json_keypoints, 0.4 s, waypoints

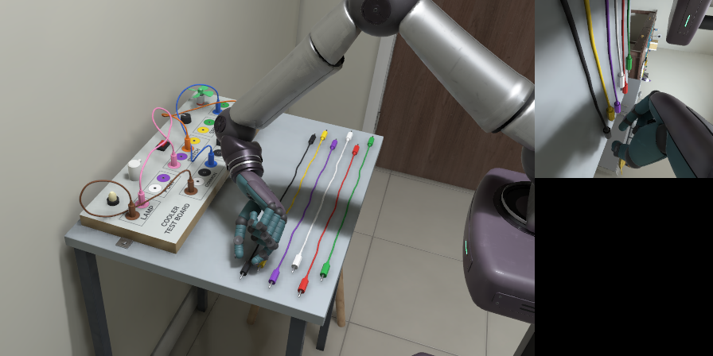R 490 149 851, 8 83 -55, -99 10 1, 8, tips 15 31 124, 15 63 125, 6 44 75, -10 40 66, -21 39 59. Base. Camera 288 787 1534, 22 -76 -61, -94 -32 7
{"arm": {"points": [481.0, 49.0, 917.0, 504.2, 147.1, 850.5, 476.6, 149.9, 850.9], "thumb": [15.1, 30.7, 124.2], "index": [15.5, 62.8, 125.4], "middle": [6.5, 43.9, 74.5], "ring": [-9.9, 40.4, 66.0], "little": [-21.1, 39.5, 59.4]}, "base": [0.0, 0.0, 0.000]}

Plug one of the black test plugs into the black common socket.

{"arm": {"points": [480.7, 49.8, 910.6, 504.6, 146.8, 842.7, 476.6, 150.0, 843.2], "thumb": [15.1, 30.8, 124.2], "index": [15.1, 63.2, 125.6], "middle": [6.5, 43.9, 74.7], "ring": [-9.9, 40.6, 65.5], "little": [-20.9, 39.5, 59.5]}, "base": [-0.2, 0.1, 0.000]}
